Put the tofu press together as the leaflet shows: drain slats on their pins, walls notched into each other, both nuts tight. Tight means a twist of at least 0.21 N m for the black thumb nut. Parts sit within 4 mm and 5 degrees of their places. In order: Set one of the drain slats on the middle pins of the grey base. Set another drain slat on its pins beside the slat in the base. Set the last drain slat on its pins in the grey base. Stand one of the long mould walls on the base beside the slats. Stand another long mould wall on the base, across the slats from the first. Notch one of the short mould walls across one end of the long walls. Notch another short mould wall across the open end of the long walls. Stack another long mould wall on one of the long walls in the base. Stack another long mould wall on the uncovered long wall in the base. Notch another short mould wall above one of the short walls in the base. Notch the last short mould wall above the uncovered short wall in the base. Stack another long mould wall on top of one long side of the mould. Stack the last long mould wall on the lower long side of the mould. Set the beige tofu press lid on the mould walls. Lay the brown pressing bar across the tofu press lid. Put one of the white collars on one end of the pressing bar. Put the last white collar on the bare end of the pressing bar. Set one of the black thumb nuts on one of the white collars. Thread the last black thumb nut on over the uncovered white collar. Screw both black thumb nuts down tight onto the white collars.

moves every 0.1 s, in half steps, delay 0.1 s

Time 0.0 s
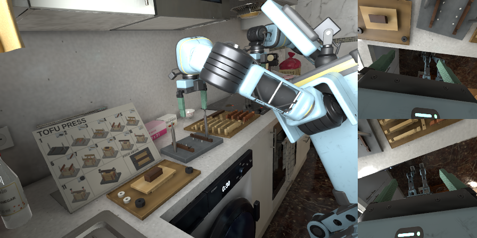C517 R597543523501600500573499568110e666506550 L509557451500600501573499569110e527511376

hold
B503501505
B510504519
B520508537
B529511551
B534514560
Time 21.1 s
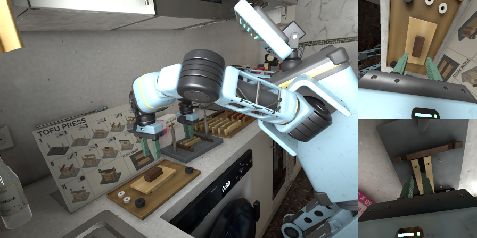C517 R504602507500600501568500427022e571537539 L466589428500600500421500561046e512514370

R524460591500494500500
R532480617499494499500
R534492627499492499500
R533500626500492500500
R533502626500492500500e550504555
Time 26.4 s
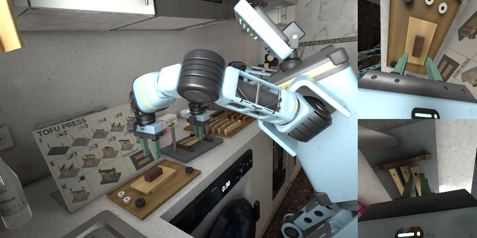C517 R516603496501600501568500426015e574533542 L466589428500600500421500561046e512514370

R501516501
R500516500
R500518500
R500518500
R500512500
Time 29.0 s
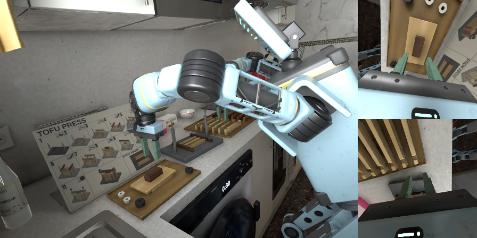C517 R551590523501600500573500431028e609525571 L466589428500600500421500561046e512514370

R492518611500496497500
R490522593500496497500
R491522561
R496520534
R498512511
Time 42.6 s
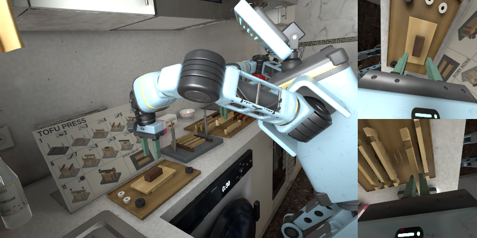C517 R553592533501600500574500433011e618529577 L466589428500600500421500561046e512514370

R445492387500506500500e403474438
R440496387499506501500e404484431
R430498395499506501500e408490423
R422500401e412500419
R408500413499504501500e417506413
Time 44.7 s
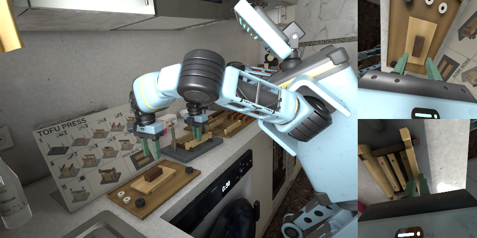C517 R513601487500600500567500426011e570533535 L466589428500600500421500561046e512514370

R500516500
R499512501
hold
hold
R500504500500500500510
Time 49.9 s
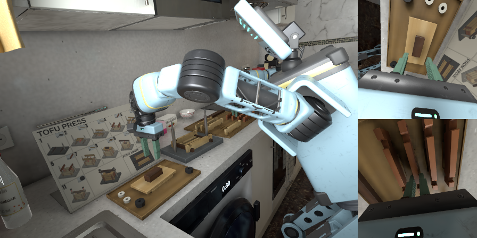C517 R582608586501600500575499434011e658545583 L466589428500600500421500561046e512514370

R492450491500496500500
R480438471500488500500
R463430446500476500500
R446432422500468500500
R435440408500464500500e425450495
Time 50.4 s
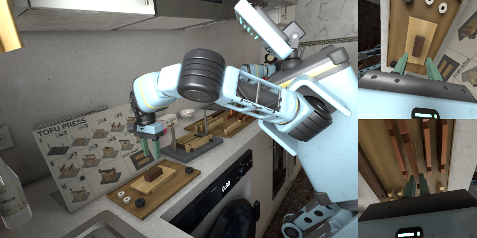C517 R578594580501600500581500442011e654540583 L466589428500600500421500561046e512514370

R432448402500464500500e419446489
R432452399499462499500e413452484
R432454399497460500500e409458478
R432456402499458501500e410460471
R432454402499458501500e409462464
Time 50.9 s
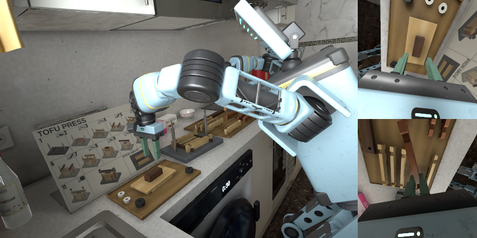C517 R560580554501600500596499473011e631528580 L466589428500600500421501561046e512514370

R435454405500458500500e410464457
R435454405500458500500e412468451
R435456405499458501500e413472444
R433456403499458501500e417472437
R432454402499458501500
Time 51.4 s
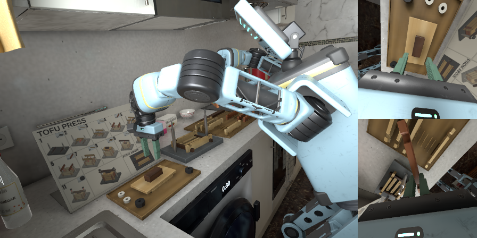C517 R540566526501600500599499517011e602516563 L466589428500600500421500561046e512514370

R433476403500460500500
R438512407500460500500
R450558429499462501500
R474598463499464501500e464546489
R492616491500466503500e481550510
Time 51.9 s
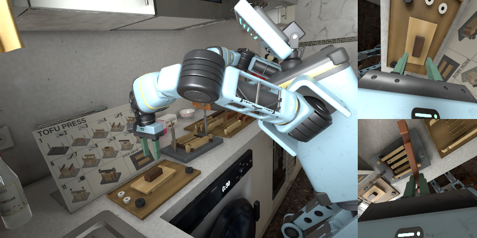C517 R525567504501600500587499549011e586518550 L466589428500600500421500561046e512514370

R500612500500470503500e488552516
R501590501500480500500e488548511
R500562500500490500500e495532509
R500530500e496514502
R501512501e499500499
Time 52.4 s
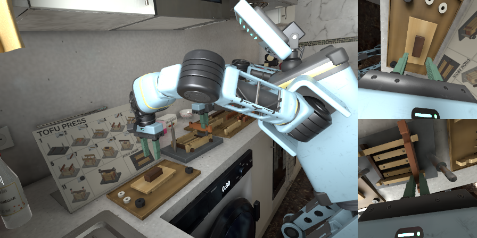C517 R524592503501600500574499567011e582531552 L466589428500600500421500561046e512514370

R501504501e500500500
hold
hold
R500506500
R499510501501500499500
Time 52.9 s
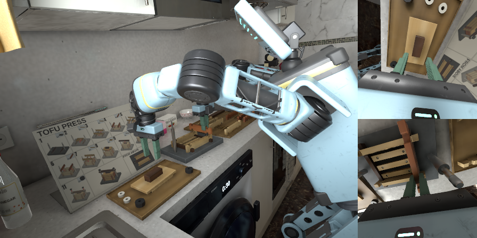C517 R524594503500600500574500567011e582531552 L466589428500600500421500561046e512514370

R500514500
R500514500
R500516500
R500518500
R500518500
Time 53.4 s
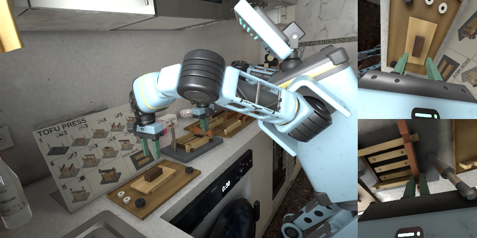C517 R524597503501600501574499567011e581533552 L466589428500600500421500561046e512514370

R500516500
R500510500
hold
hold
R500502500500500500510
hold
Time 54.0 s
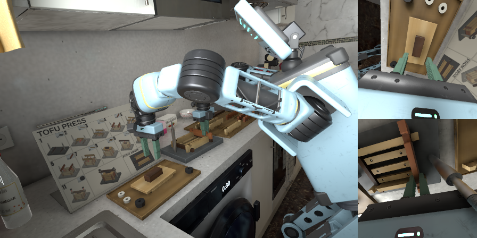C517 R524600503501600501574499567011e580534552 L466589428500600500421500561046e512514370

hold
hold
R500494500
R500484500
R503466503
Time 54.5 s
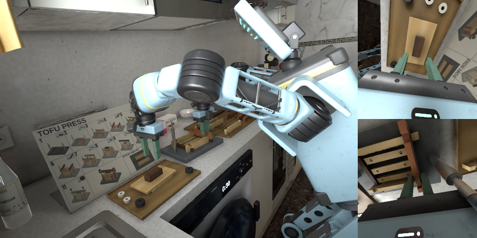C517 R524600503501600501574499567021e580534552 L466589428500600500421500561046e512514370

R506450505500502500500
R527446521499512499507
R557454548499528499500
R582472567500540500500e580474566
R592490577500548500500e593482570
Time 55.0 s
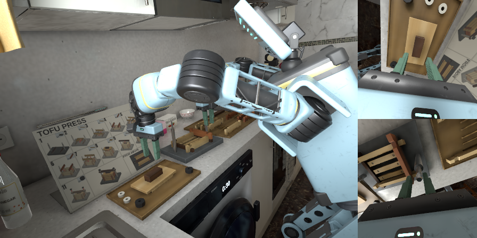C517 R532588510501600500583499556028e587529558 L466589428500600500421500561046e512514370

R592504577501550499500e596490564
R590512577500552497500
R587512577499554499500
R584514580499554499500
R579514583501552499500e606518538
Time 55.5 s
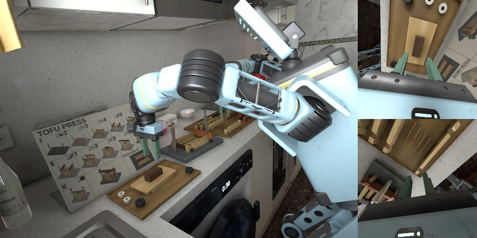C517 R559590532501600499600500507028e620529578 L466589428500600500421500561046e512514370

R573514584501552499500e604520528
R569512588501552499500e606526522
R568514595501552499500
R565514601501552499500
R563514604501550499500
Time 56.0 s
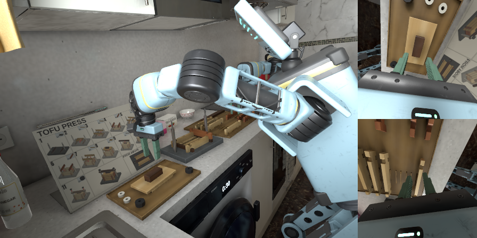C517 R576593554501600500593499463028e644535583 L466589428500600500421500561046e512514370

R556512603500546500500
R547512592500538500500
R536510574501526499500
R523506550501512499500
R510502528
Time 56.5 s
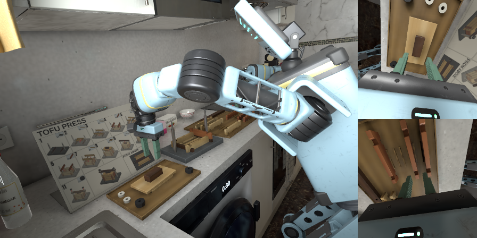C517 R589597577501600499575499434028e664545582 L466589428500600500421500561046e512514370

hold
hold
R500500500
hold
R500508500
R500520497
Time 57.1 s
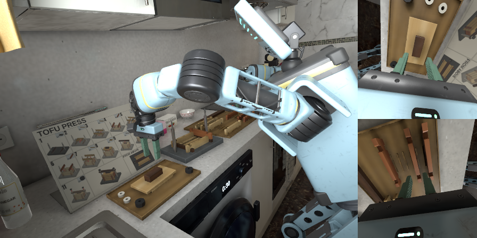C517 R590597580501600499575499434028e666546582 L466589428500600500421500561046e512514370

R501532499
R500542500e497502500
R500544500e496502499
R500538500e496504499
R501526499500500500472e496506499
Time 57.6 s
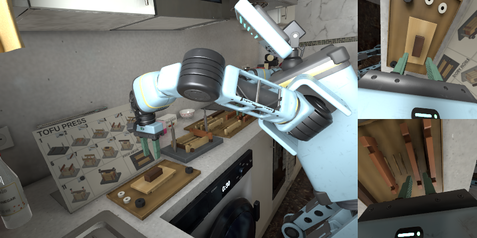C517 R590608579501600499575498434028e665547582 L466589428500600500421501561046e512514370

hold
hold
R500500500
hold
hold
R500494500
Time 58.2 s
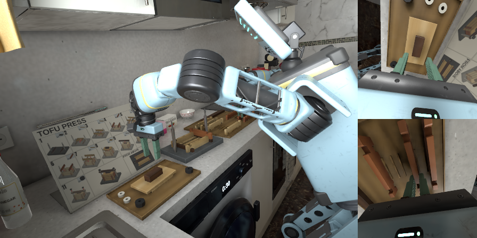C517 R590609579501600499575499434011e665548582 L466589428500600500421500561046e512514370

R500482500
R494464498501498499500
R487450491501494499500
R462446477500486500500
R428450455500476500500e425454509
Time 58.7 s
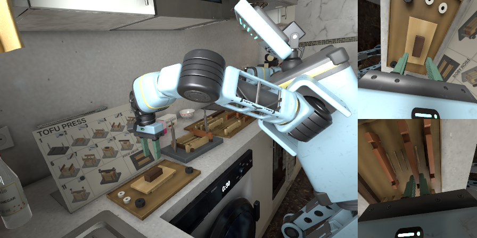C517 R587600578501600500577499436011e664546582 L466589428500600500421500561046e512514370

R403462438500470500500e396446506
R391478430500466500500e381450499
R387490429499462501500e373462489
R388492430499460501500e376472480
R390492429499460501500e378480472
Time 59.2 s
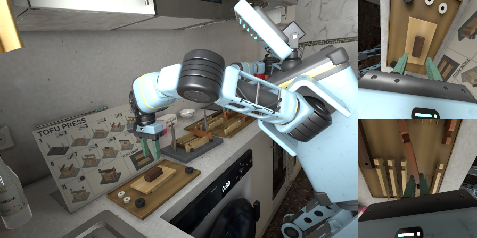C517 R561593561502600500593498463011e637534582 L466589428500600500421500561046e512514370

R388490427499458501500e379484462
R391492430499458501500e385490454
R392492428501458501500e388496446
R398492425501458501500e393498437
R406490416500458503500e402498432
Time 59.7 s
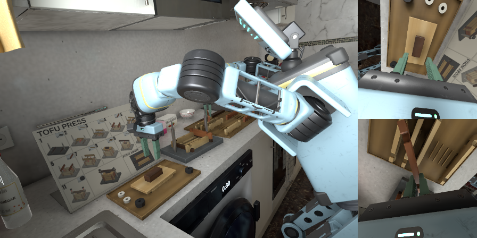C517 R531590542502600500600498501011e604530571 L466589428500600500421500561046e512514370

R416490404500458503500e414500429
R431490394499460501500e420500424
R443492383500460500500
R452490380500460503500
R456492375500460503500
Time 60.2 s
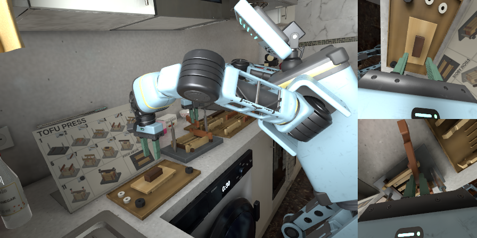C517 R511588514502600501592498539011e581530551 L466589428500600500421500561046e512514370

R456494375500464500500
R460504382500466500500
R465522394500470500500
R474532424499480501500
R486534461499490501500
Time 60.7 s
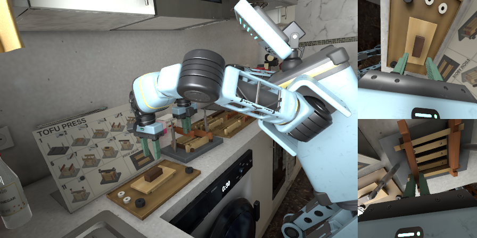C517 R501590483502600501576498565011e566534525 L466589428500600500421500561046e512514370

R495526490
R499512501
hold
hold
R500508500501500501500
R500516500
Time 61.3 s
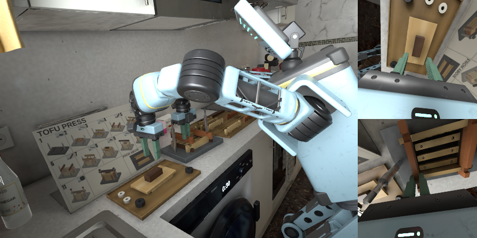C517 R500594480501600501574499567011e564538521 L466589428500600500421500561046e512514370

R499520501
R499520501
R500520500
R500522500
R500514500
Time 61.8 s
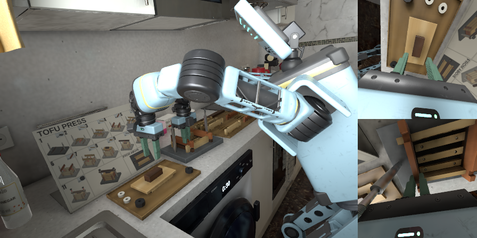C517 R500600480500600501574499567011e564540521 L466589428500600500421500561046e512514370

hold
hold
R500504500500500500510
hold
R500504500
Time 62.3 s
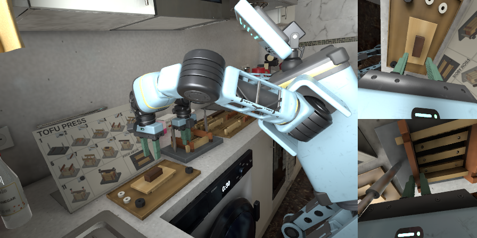C517 R499601480500600501574499567021e564541521 L466589428500600500421500561046e512514370

hold
R500494500
R500482500
R501464501e503474497
R503444505
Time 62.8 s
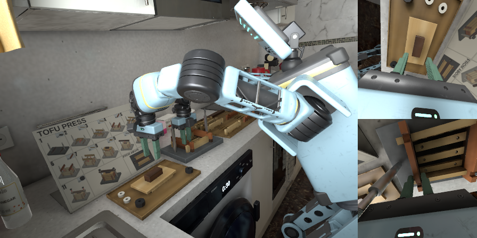C517 R500599480500600501574499567021e564540521 L466589428500600500421500561046e512514370

R509434529500512500507
R519438565500532500500
R528456595499548499500
R534482613499556499500
R537506615500558497500
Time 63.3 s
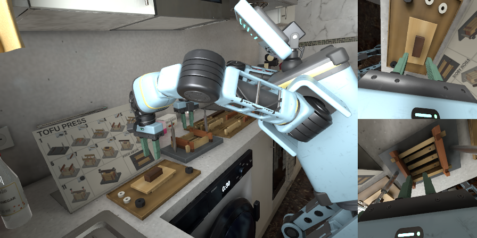C517 R504584496500600501589500546028e569530531 L466589428500600500421500561046e512514370

R541518611501558499500e549492581
R545522606501560499500
R547520601500560500500
R553520597500560500500
R559522596499558499500
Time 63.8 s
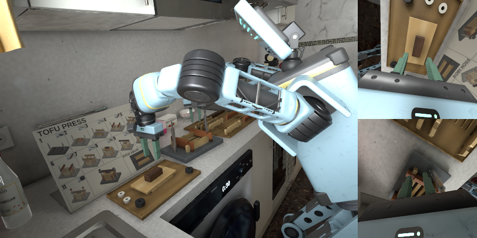C517 R518590527501600501599499486028e587529558 L466589428500600500421500561046e512514370

R568522595499558499500e576498565
R575522593501558499500
R577520588501554499500
R574522579500546500500
R560516562500532500500
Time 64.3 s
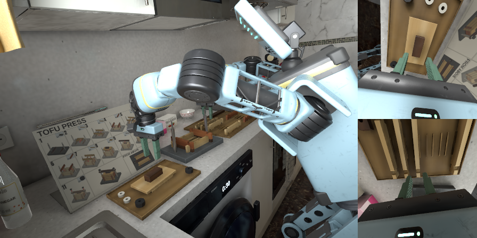C517 R537596551501600500580499440028e609530574 L466589428500600500421500561046e512514370

R542510540500516497500
R521506521
R506502508500500500500
hold
hold
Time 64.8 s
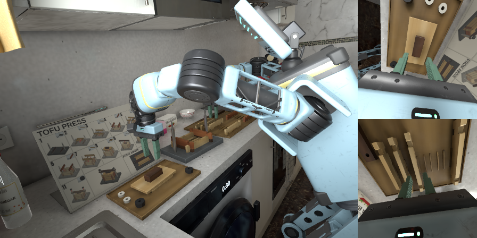C517 R543597557501600499575499434028e616532577 L466589428500600500421500561046e512514370

R500512500
R500526500e496502499
R500538500
R500542500
R500540500
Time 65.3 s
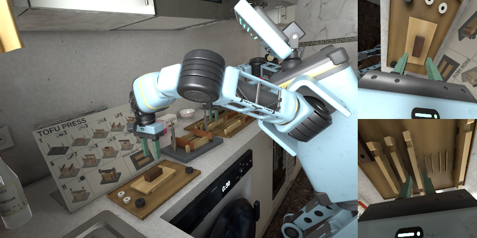C517 R543603557501600499575499434028e615533577 L466589428500600500421500561046e512514370

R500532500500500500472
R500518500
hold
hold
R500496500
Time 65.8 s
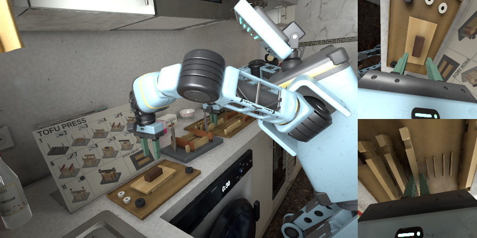C517 R543609557501600499575499434011e614536577 L466589428500600500421500561046e512514370

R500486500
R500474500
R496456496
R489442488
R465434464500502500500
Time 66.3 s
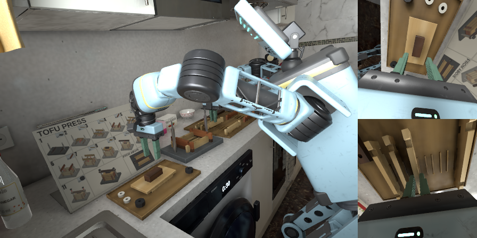C517 R543602556501600499575499434012e615534577 L466589428500600500421500561046e512514370

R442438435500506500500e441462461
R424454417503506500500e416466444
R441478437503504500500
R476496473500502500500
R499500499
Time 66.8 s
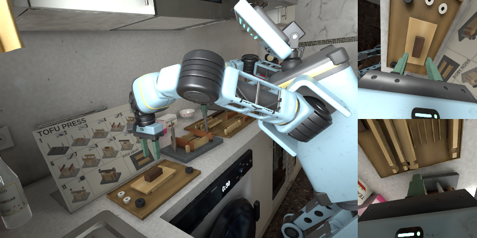C517 R528590541501600501573499431000e600526567 L466589428500600500421500561046e512514370

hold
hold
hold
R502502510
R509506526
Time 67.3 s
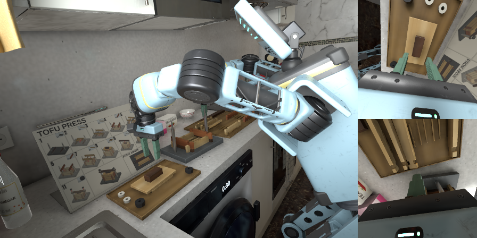C517 R529590541501600500573499431000e600527567 L466589428500600500421500561046e512514370

R516514549500498500500
R520518568500494500522
R522520578500494500500
R521520575499496499500
R517516556
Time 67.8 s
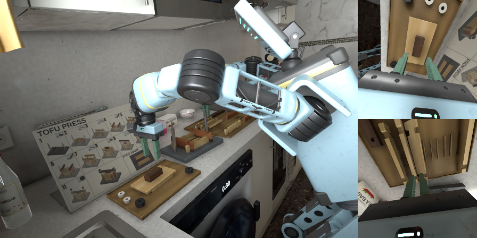C517 R533594557501600500575499434019e607530572 L466589428500600500421500561046e512514370

R510510533500498500500
R505504515
hold
hold
hold
R499512499
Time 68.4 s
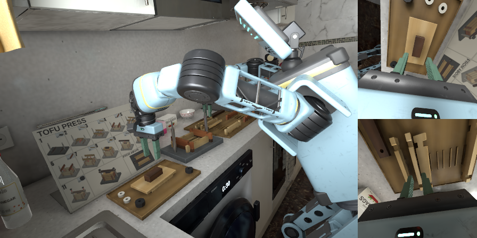C517 R536596564501600499576498435022e610533575 L466589428500600500421500561046e512514370

R499526499e496504499
R501540499
R500542500
R500540500501500501500
R500530500501500501478
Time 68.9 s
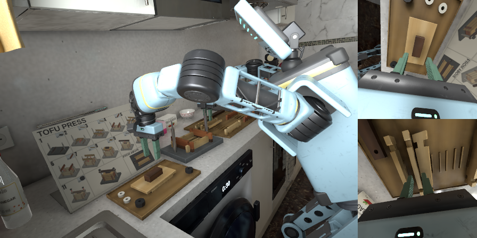C517 R536604563501600499576498435022e609536575 L466589428500600500421500561046e512514370

R500518500
hold
hold
R500502500
R500492500
R500476500
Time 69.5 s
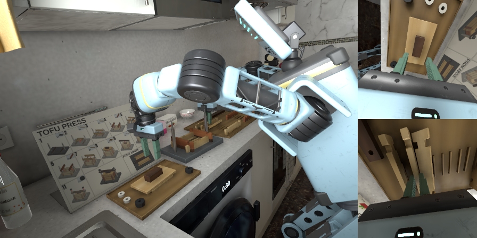C517 R536607563501600500576499435011e609537575 L466589428500600500421500561046e512514370

R495454493
R488442481
R467436452500502500500
R447438427500506500500e445466459
R434452406500506500500e429466445
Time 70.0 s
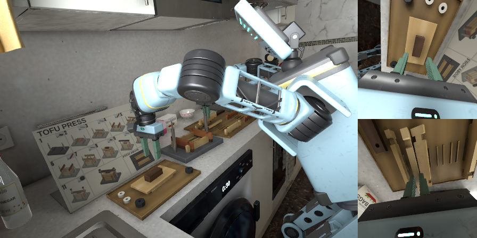C517 R532595559501600500575499434011e607532573 L466589428500600500421500561046e512514370

R429466397500506500500
R427482392500508500500
R427490392500508500500
R426492391501506501500
R427496392501506501500
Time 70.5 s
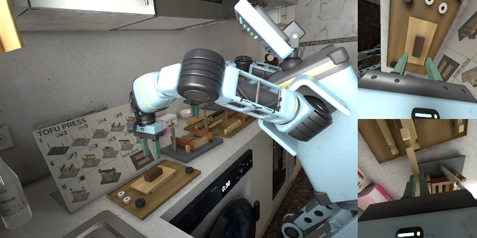C517 R513587532501600500571499429011e585527555 L466589428500600500421500561046e512514370

R433500401501506501500
R441506413
R458510442499502501500
R475514465499502501500
R489508488
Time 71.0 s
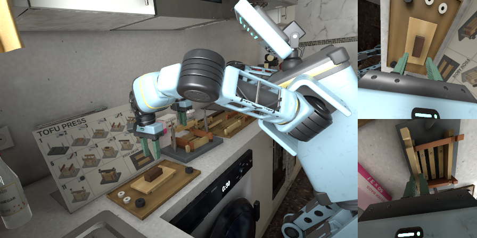C517 R497588507501600501568500426011e569532531 L466589428500600500421500561046e512514370

R497504497
hold
hold
R501506499501500499500
R501514499503500497500
R501518499
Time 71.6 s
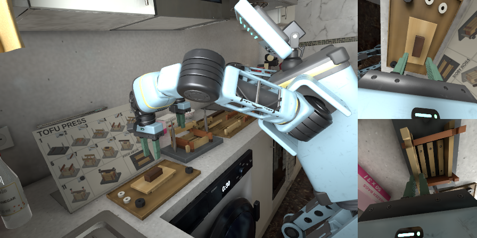C517 R495589506501600501567500426011e568533529 L466589428500600500421500561046e512514370

R500520500
R500522500e497506500
R500522500e499502499
R500512500
R500504500
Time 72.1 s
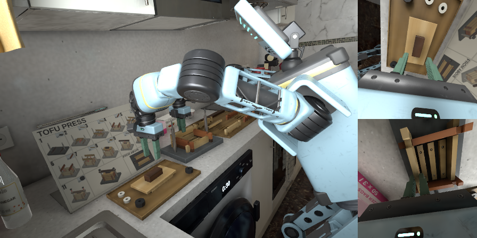C517 R495595505502600502567500426011e567535528 L466589428500600500421500561046e512514370

hold
hold
R500502500501500499510
hold
hold
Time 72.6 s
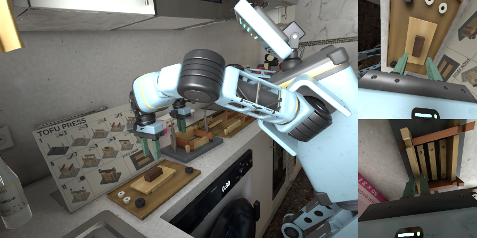C517 R495595505502600502567500426021e567535528 L466589428500600500421500561046e512514370

hold
R500492500
R500482500
R503464503
R506448508
R523452534497498497519
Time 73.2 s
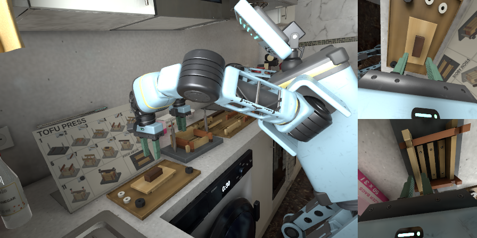C517 R496590506502600502567500426021e568531528 L466589428500600500421500561046e512514370

R551478569491496495500
R569502596487496491500
R576514605487496488500
R578520602487494488500
R577524600487494488500
